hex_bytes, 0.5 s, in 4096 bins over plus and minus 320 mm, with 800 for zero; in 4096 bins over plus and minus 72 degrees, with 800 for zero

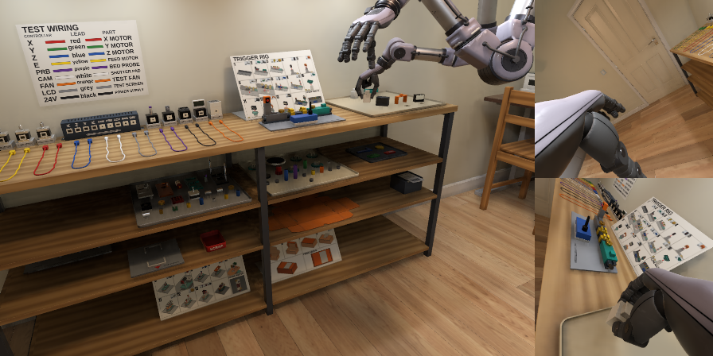R 424 306 1584, 0 100 0, -93 0 36, 24, tips 15 27 124, 22 66 125, 5 66 125, -12 42 57, -28 40 51. L 231 96 959, -16 97 -20, 75 25 61, 96, tips 15 12 123, 26 -105 124, 5 -106 125, -16 -106 122, -40 -102 103. Base. Camera 1236, -2 39 92, 100 5 0

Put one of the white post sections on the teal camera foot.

90DA237B47FD7FA5BCE78800800800800800800800800800800800800800800800800800800800800800000800800800800800800800800800800800800800800800800800800
